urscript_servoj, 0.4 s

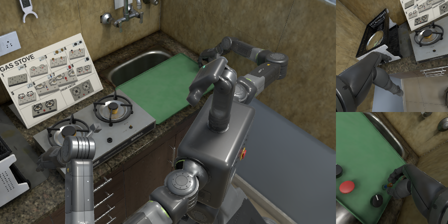R joints 100 111 -110 82 110 -43 -35, 279 -688 875, 0 0 -100, 100 -8 0, 18, tips 15 31 125, 24 63 126, 6 64 126, -10 40 66, -22 39 59. L joints 89 75 -54 127 80 -93 48, 393 307 1112, 0 0 -100, -100 0 0, 96, tips 15 12 123, 21 -106 124, 4 -106 125, -13 -107 122, -28 -104 102. Torso joints 284. Base. Camera -129 724 2039, 27 -63 -72, -89 -45 6
servoj([1.7476, 1.9378, -1.9283, 1.4299, 1.9206, -0.7571, -0.6075]) # right
rq_move(208) # right
set_thumb([0.015, 0.031, 0.125]) # right
set_index([0.024, 0.063, 0.126]) # right
set_middle([0.006, 0.064, 0.126]) # right
set_ring([-0.010, 0.040, 0.066]) # right
set_little([-0.022, 0.039, 0.059]) # right
servoj([1.5532, 1.3129, -0.9433, 2.2127, 1.3982, -1.6182, 0.8421]) # left
rq_move(0) # left
set_thumb([0.015, 0.012, 0.123]) # left
set_index([0.021, -0.106, 0.124]) # left
set_middle([0.004, -0.106, 0.125]) # left
set_ring([-0.013, -0.107, 0.122]) # left
set_little([-0.028, -0.104, 0.102]) # left
set_torso([0.284])
set_base([0.000, 0.000, 0.0000])

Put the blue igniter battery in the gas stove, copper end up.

rq_move(255) # right
set_thumb([0.015, 0.038, 0.125]) # right
set_index([0.024, 0.052, 0.126]) # right
set_middle([0.006, 0.054, 0.126]) # right
set_little([-0.021, 0.039, 0.059]) # right
